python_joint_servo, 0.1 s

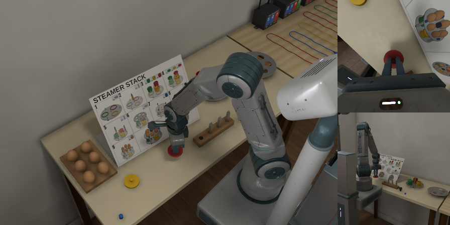R joints -50 18 -35 136 21 30 125, 382 102 71, 1 0 -100, 80 -60 1, 11. Torso joints 536. Base. Camera -162 700 1187, 46 -48 -75, -72 -70 0
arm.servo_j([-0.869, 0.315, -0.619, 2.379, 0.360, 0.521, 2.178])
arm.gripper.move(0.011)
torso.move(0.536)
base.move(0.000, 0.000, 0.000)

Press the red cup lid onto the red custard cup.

arm.servo_j([-0.747, 0.278, -0.669, 2.379, 0.314, 0.555, 2.048])
arm.gripper.move(0.000)
